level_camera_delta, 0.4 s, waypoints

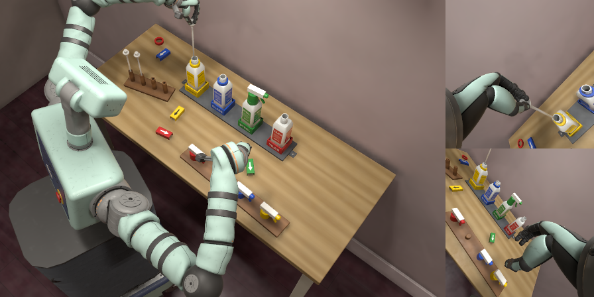R 50 1078 608, 0 100 0, 49 0 87, 40, tips 12 13 105, 20 65 106, 6 66 105. L -97 1017 1117, 4 100 1, -70 3 -71, 3, tips 12 -30 104, 20 -43 106, 4 -49 105. Base. Camera 1385, 0 85 52, 100 0 0

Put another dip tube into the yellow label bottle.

R500500500500500500501t500500500i500500500m500500500 L501604498500500500497t500490497i500504498m500508496
